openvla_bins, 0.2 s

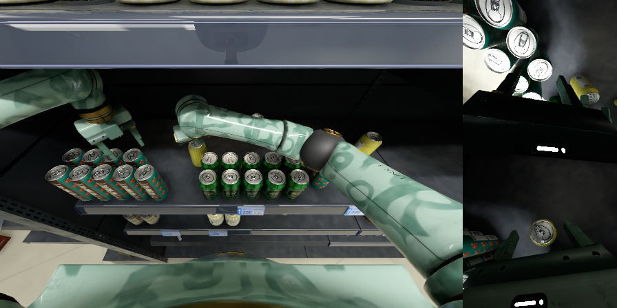R -130 -56 546, -24 13 96, 91 -31 27, 90. L -318 -16 469, 0 64 77, 71 -54 45, 71. Base. Head 0 50. Camera 525, 0 -64 -77

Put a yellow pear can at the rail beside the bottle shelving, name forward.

127 142 146 128 128 128 210 128 128 128 128 128 128 165 128 128 128 128 128
